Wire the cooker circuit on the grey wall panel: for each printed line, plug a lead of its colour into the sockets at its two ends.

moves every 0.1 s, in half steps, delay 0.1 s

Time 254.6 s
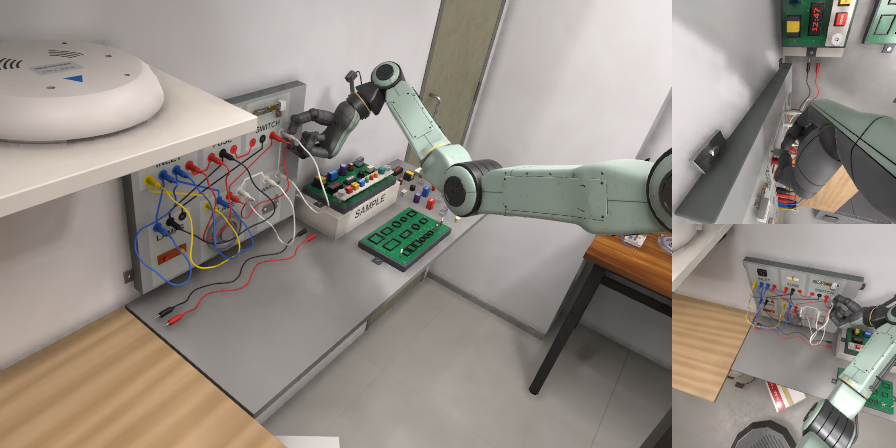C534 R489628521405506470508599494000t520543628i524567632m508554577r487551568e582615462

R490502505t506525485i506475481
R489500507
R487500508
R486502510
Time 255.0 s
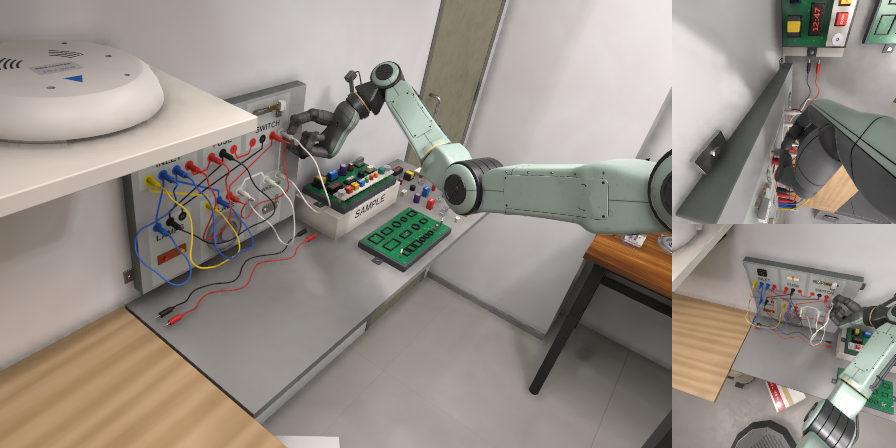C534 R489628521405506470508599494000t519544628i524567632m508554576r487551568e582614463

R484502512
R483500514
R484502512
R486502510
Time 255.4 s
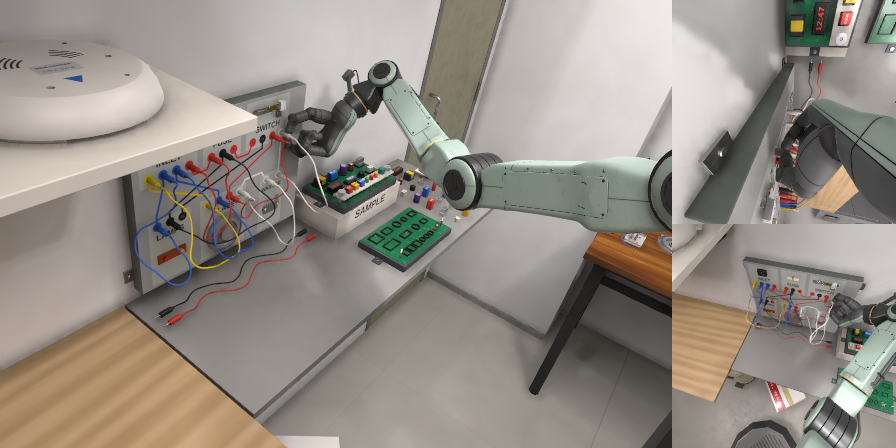C534 R488628522405506470508599493000t519544628i524567632m508554576r487551568e581612463

R484502512
R483502514
hold
R489502509
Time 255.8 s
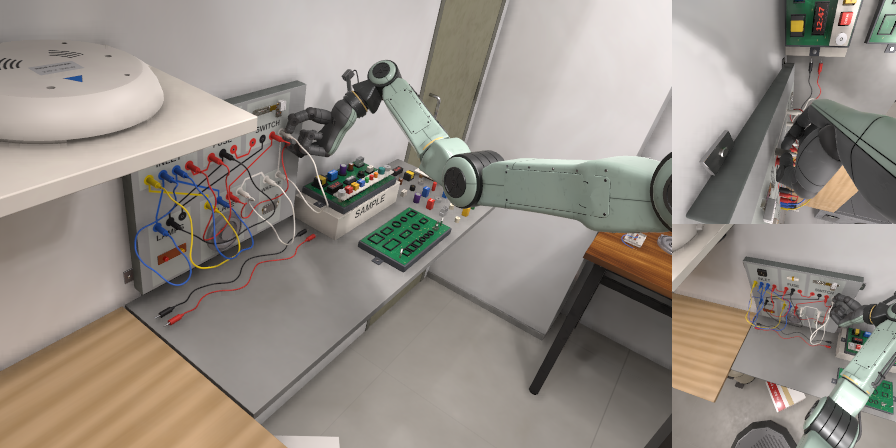C534 R488628522405506470508599493000t518544628i524567632m508554576r487551568e580611464

R494502505
hold
R494502505
hold
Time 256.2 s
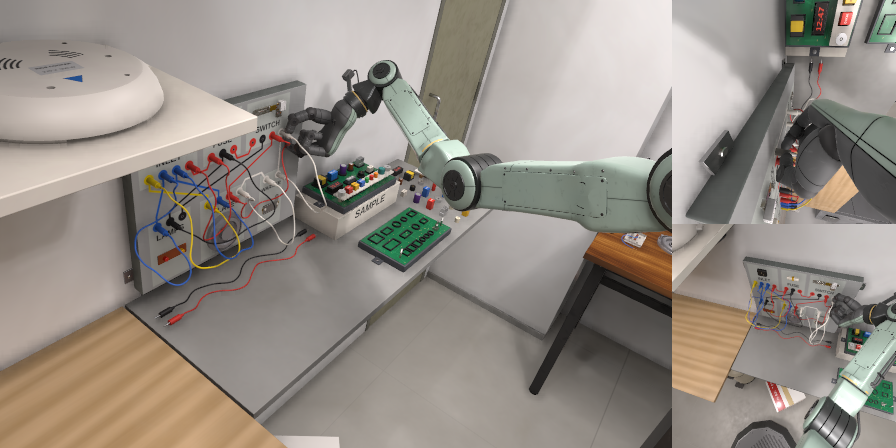C534 R488628522405506470508599494000t518544628i524567632m508554576r487551568e581612463

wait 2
R496502505t507522487i505477483m500500501
R502502507t506511494i503489491m500499506r500498504
R515502511t504498500i500504497m500500507r500500508
R537500516t503493501i498509498m500498510r500498510
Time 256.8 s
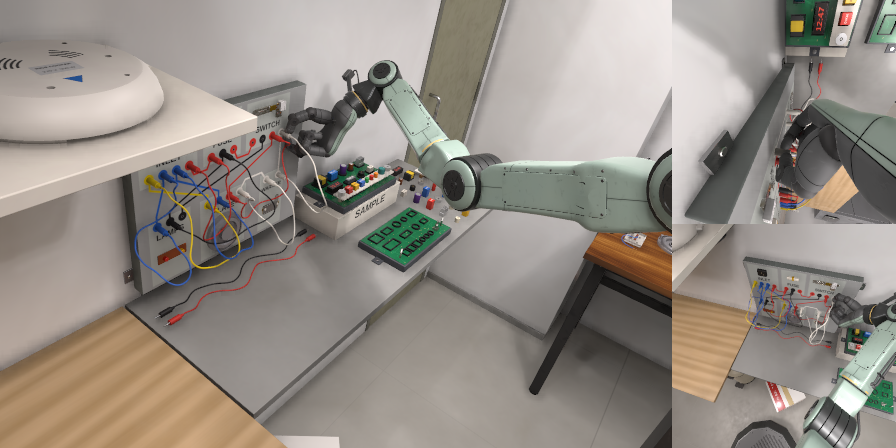C534 R488628522405506470508599494000t519544628i526567632m508553580r487550570e581612463

R572500516506500502500t502492501i497510499m499500509r500498508
R594498509512500502500i499506501
R579496487520500504500t501498500m500501502
R551498470525500506500
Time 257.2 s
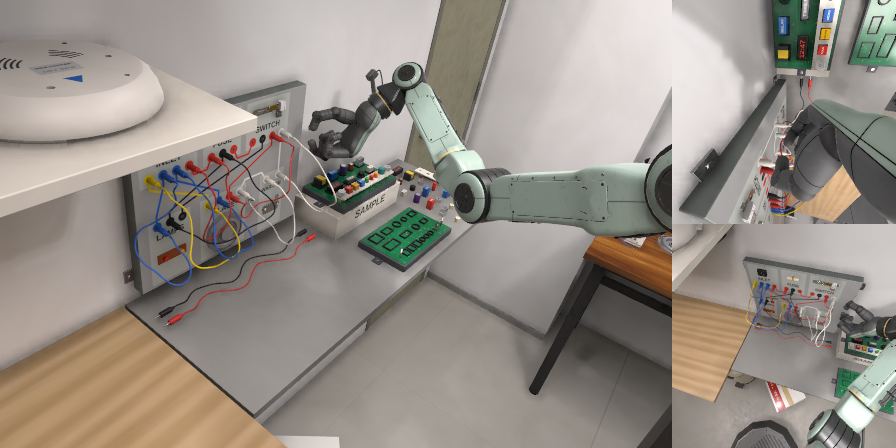C534 R504628525404507471507600500010t522536629i524577631m508552589r487548580e589619463

R537504463528500505500
R536504465528500505500
R543504463530500505500
R551502459534500504500t499500500
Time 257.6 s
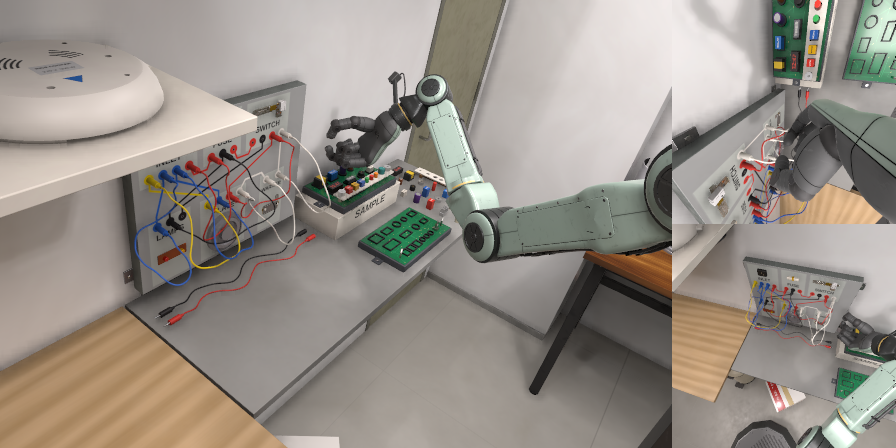C534 R513628518404509474503597522009t523536629i524577631m508553589r487548580e596634453

R554502454536500505500
R553502452539500504500
R559502447544500501500
R566504443548500500500
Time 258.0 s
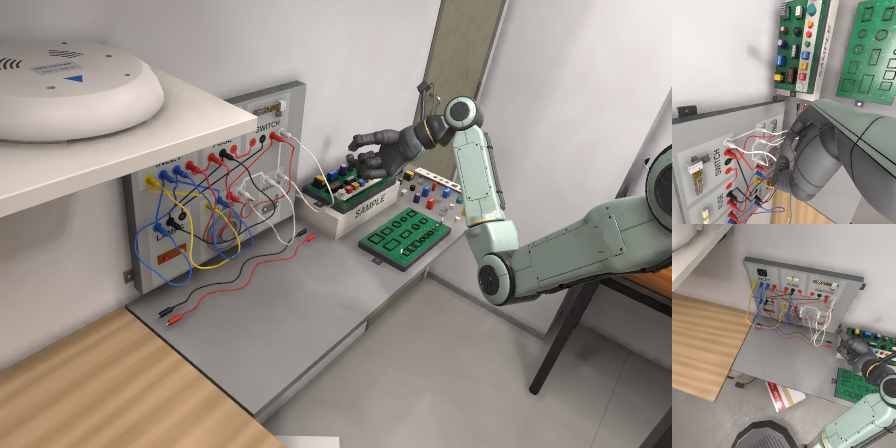C534 R525629508403514478501587550010t522536629i524577631m508553589r487548580e604647439

R560510435550498501500
R538522420552490495500
R505538409547482490500
R465552411538474487500
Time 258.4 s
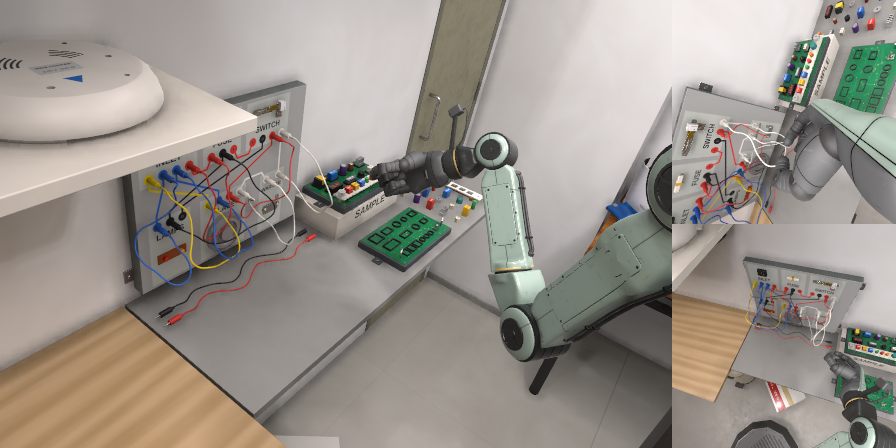C534 R537633492405524481500561579009t522536629i524577631m508553589r487548580e613660418

R436560417528468484500
R427562420524466483500
R428562421524464483500
R429560419526464483500
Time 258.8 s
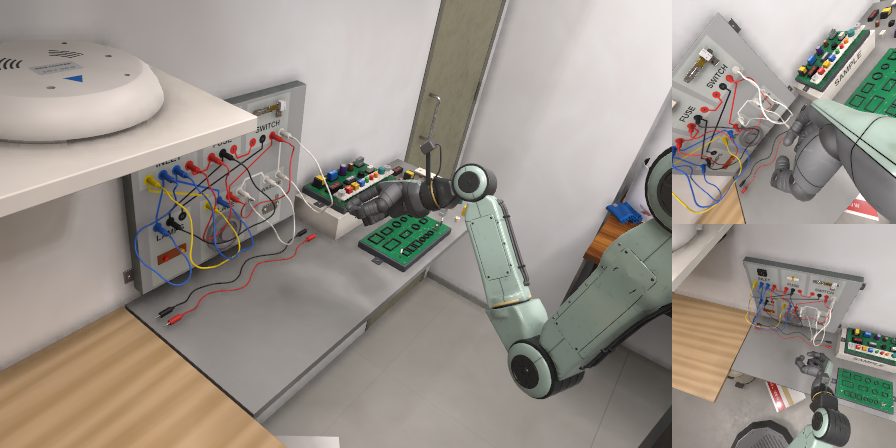C534 R524647473415541467485542590009t522536629i524577631m508553589r487548580e614664403

R427560418526464483500
R425560418528462484500
R425560418530462484500
R425560418530462484500
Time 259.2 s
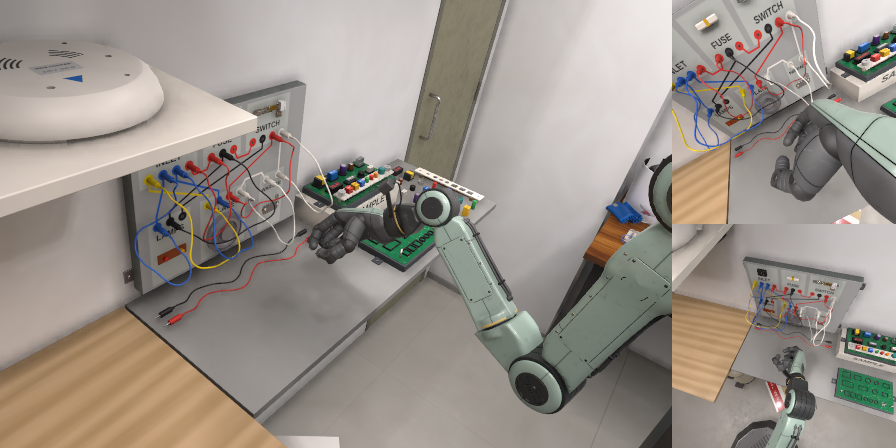C534 R509661453433560456463524590009t522536629i524577631m508553589r487548580e613664397

R426560416530460484500
R424560415531460487500
R423560417531460487500
R419560424531458489500
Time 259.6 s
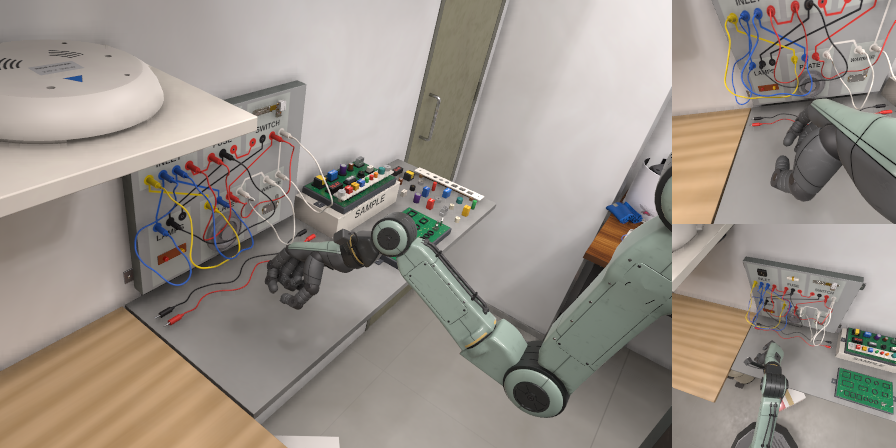C534 R494676434455577455438509578009t522536629i524577631m508553589r487548580e609664395

R412556445528464492500
R408544492518476495500
R408534534509488497500
R411524558503496499500
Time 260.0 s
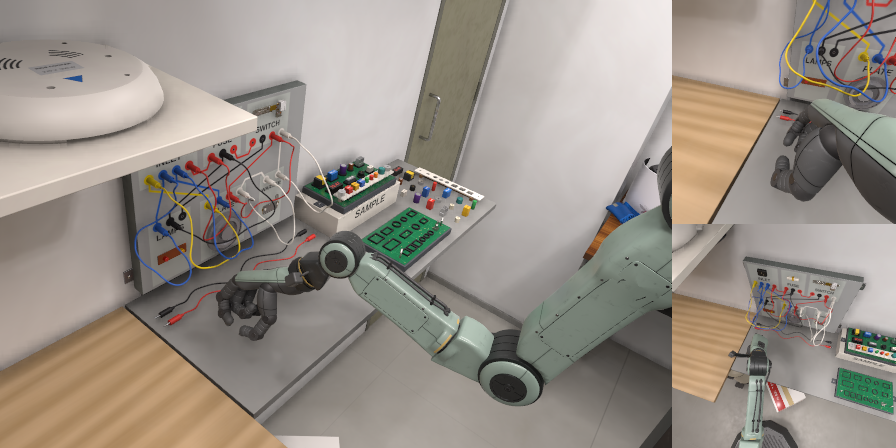C534 R476687426470587461422500562009t522536629i524577631m508553589r487548580e597661397

R418516567
R425512565
R434508557
R448502546
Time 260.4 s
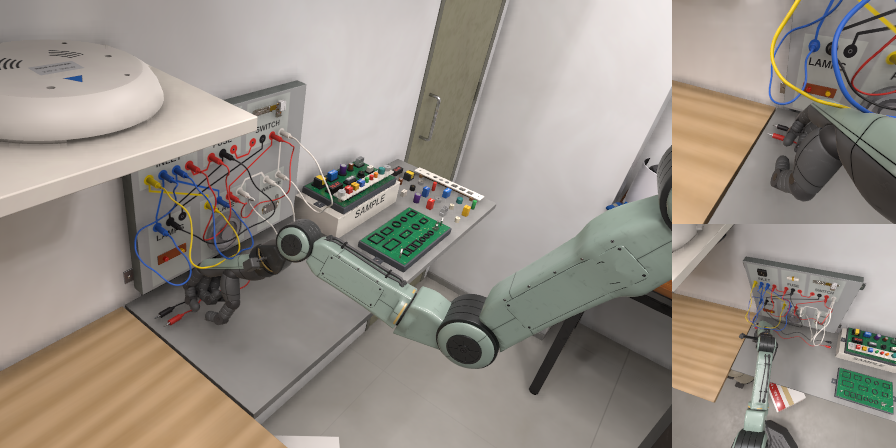C534 R458692439471587461420501560009t522536629i524577631m508553589r487548580e579653407

R461500536
R478500524
R489498513
hold
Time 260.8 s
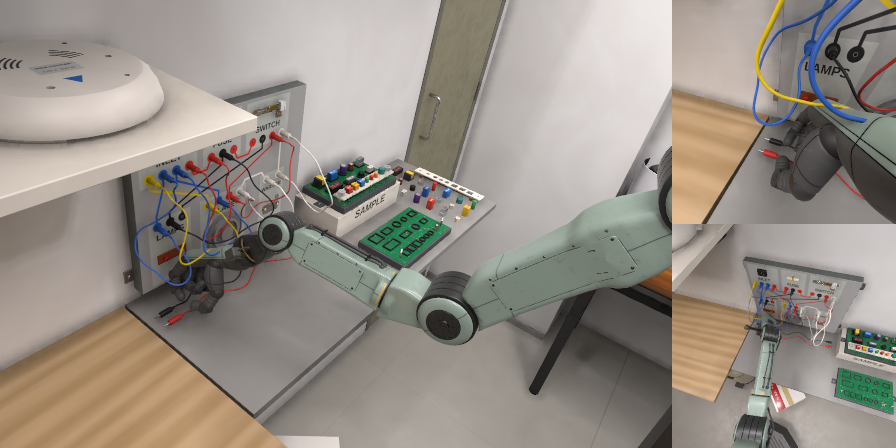C534 R450692445471587461421501561009t522536629i524577631m508553589r487548580e570646412

R497498501
hold
hold
R493514489508500509500
